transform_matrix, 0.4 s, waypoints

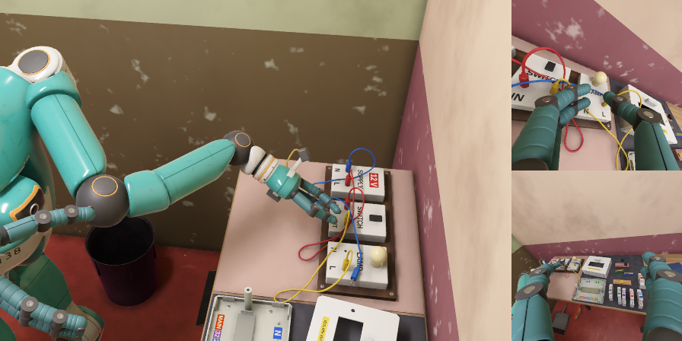R 499 -187 453, 78 53 -34, 50 -85 -17, 126, tips 0 -75 146, 12 74 147, -12 74 147. L 661 320 119, 90 -1 -43, 22 -85 48, 18, tips 0 18 146, 12 -16 147, -12 -17 147. Base. Camera 867 -481 998, -31 66 -68, 91 42 0
right matrix: 0.384 0.499 0.777 0.499 0.036 -0.849 0.527 -0.187 0.923 -0.175 -0.344 0.453; gripper: 0.126; thumb: 0.000 -0.075 0.146; index: 0.012 0.074 0.147; middle: -0.012 0.074 0.147
left matrix: 0.373 0.221 0.901 0.661 0.524 -0.852 -0.008 0.320 0.766 0.475 -0.434 0.119; gripper: 0.018; thumb: 0.000 0.018 0.146; index: 0.012 -0.016 0.147; middle: -0.012 -0.017 0.147
base: 0.000 0.000 0.000

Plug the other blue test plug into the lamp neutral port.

right matrix: 0.385 0.499 0.777 0.499 0.036 -0.849 0.527 -0.187 0.922 -0.175 -0.345 0.452
left matrix: 0.409 0.412 0.814 0.666 0.717 -0.697 -0.008 0.324 0.564 0.587 -0.581 0.124
